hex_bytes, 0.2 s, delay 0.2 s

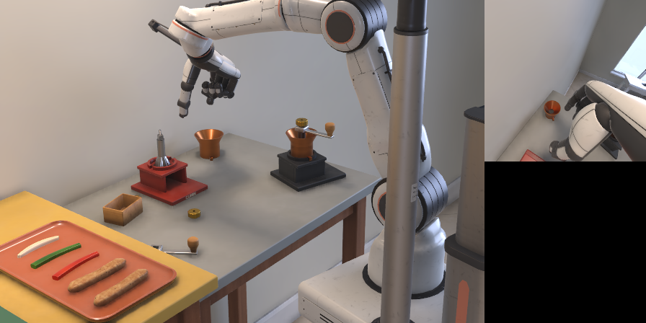R -129 671 1907, -26 95 19, 59 1 81, 55, tips 22 14 177, 22 118 178, 9 62 105, -14 57 94, -30 55 85. Camera 866, -1 40 92, 100 3 0

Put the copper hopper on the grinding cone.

7909F094F8668446D49D280080080080D80780080D8008078008008007F3800800
